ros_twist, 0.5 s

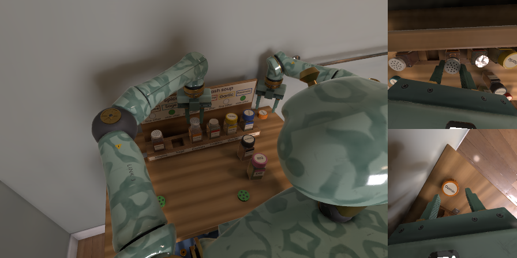R 651 -289 55, 0 0 -100, -65 -76 0, 61. L 585 61 133, 1 0 -100, -27 -96 0, 36. Base. Camera 60 209 609, 70 -19 -69, -28 -96 -2

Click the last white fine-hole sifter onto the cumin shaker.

right_twist: {linear: {x: 0.000, y: 0.000, z: 0.000}, angular: {x: 0.00, y: 0.00, z: 0.00}}
right_gripper: {position: 0.061}
left_twist: {linear: {x: -0.001, y: -0.005, z: -0.028}, angular: {x: 0.00, y: 0.02, z: 0.03}}
left_gripper: {position: 0.025}
cmd_vel: {linear: {x: 0.000, y: 0.000}, angular: {z: 0.000}}
